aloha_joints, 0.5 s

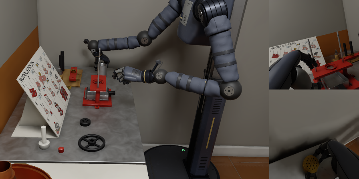R joints 34 6 4 45 -33 -98 140, 523 -410 18, 15 -19 -97, -78 -62 0, 28, tips 15 16 125, 15 75 125, 6 44 74, -10 40 66, -21 39 59. L joints -22 23 -23 119 -12 -14 49, 418 82 156, 49 -51 -71, -83 0 -56, 42, tips 15 -19 125, 23 -75 126, 6 -76 125, -10 -41 66, -21 -39 60. Torso joints 783. Base. Camera 525 1421 738, -12 -90 -42, -99 9 9
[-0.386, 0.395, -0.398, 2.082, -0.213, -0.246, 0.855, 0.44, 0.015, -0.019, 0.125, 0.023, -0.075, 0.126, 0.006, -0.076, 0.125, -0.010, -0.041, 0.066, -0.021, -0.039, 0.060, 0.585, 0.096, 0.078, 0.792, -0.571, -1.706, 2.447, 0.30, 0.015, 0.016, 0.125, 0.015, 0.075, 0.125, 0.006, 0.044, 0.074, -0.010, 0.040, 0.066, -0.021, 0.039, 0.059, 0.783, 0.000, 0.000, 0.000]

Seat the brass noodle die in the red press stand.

[-0.389, 0.395, -0.397, 2.084, -0.214, -0.245, 0.855, 0.44, 0.015, -0.019, 0.125, 0.024, -0.075, 0.126, 0.007, -0.076, 0.125, -0.010, -0.041, 0.066, -0.021, -0.039, 0.060, 0.457, 0.094, 0.078, 1.094, -0.579, -1.851, 2.347, 0.13, 0.017, 0.041, 0.119, 0.018, 0.050, 0.119, 0.006, 0.044, 0.067, -0.010, 0.040, 0.060, -0.020, 0.039, 0.054, 0.783, 0.000, 0.000, 0.000]
